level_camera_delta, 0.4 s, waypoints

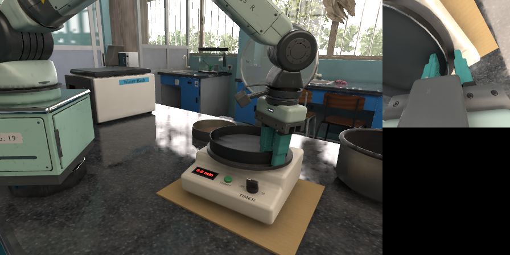R 181 220 488, -3 100 6, 39 7 -92, 30. Camera 355, 0 31 95, 100 -1 0

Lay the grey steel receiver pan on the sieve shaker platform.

R500494500499500500520
